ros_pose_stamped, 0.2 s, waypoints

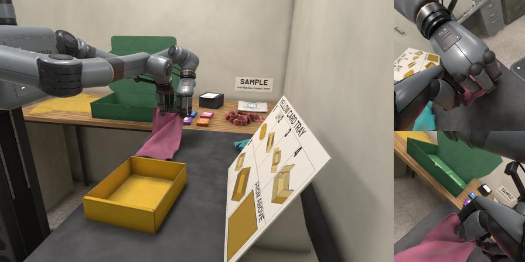R 501 199 130, 0 -1 -100, -10 100 -1, 0, tips 17 39 122, 24 56 124, 6 56 125, -13 52 121. L 580 211 131, 0 0 -100, -11 99 0, 0, tips 18 -40 122, 24 -54 125, 6 -53 123, -13 -50 121. Base. Camera 803 -809 444, -15 92 -35, 99 16 1
right_pose: {position: {x: 0.5010, y: 0.1986, z: 0.1296}, orientation: {x: 0.049, y: -0.999, z: 0.003, w: 0.002}}
right_gripper: {position: 0.0004}
right_thumb: {thumb_x: 0.0172, thumb_y: 0.0391, thumb_z: 0.1221}
right_index: {index_x: 0.0243, index_y: 0.0561, index_z: 0.1240}
right_middle: {middle_x: 0.0056, middle_y: 0.0559, middle_z: 0.1247}
right_ring: {ring_x: -0.0130, ring_y: 0.0523, ring_z: 0.1213}
left_pose: {position: {x: 0.5796, y: 0.2106, z: 0.1312}, orientation: {x: 0.054, y: -0.999, z: 0.002, w: 0.001}}
left_gripper: {position: 0.0000}
left_thumb: {thumb_x: 0.0175, thumb_y: -0.0396, thumb_z: 0.1223}
left_index: {index_x: 0.0242, index_y: -0.0544, index_z: 0.1245}
left_middle: {middle_x: 0.0056, middle_y: -0.0533, middle_z: 0.1230}
left_ring: {ring_x: -0.0128, ring_y: -0.0495, ring_z: 0.1213}
base: {forward: 0.0000, left: 0.0000, turn_left: 0.000}

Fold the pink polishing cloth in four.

right_pose: {position: {x: 0.5021, y: 0.1890, z: 0.1534}, orientation: {x: 0.040, y: -0.999, z: 0.003, w: 0.002}}
right_gripper: {position: 0.0000}
right_thumb: {thumb_x: 0.0182, thumb_y: 0.0462, thumb_z: 0.1199}
right_index: {index_x: 0.0244, index_y: 0.0520, index_z: 0.1229}
right_middle: {middle_x: 0.0056, middle_y: 0.0530, middle_z: 0.1235}
right_ring: {ring_x: -0.0134, ring_y: 0.0526, ring_z: 0.1214}
left_pose: {position: {x: 0.5808, y: 0.1987, z: 0.1550}, orientation: {x: 0.045, y: -0.999, z: 0.002, w: 0.001}}
left_thumb: {thumb_x: 0.0185, thumb_y: -0.0465, thumb_z: 0.1200}
left_index: {index_x: 0.0232, index_y: -0.0470, index_z: 0.1217}
left_middle: {middle_x: 0.0056, middle_y: -0.0528, middle_z: 0.1228}
left_ring: {ring_x: -0.0129, ring_y: -0.0502, ring_z: 0.1213}
